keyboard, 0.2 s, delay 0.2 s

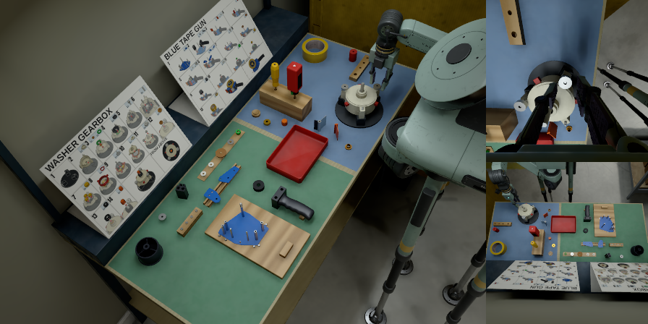R 364 1222 1224, -1 100 0, 83 1 -56, 34. Base. Camera 1343, -8 80 59, 100 10 0

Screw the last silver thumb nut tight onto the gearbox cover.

> d1 s20
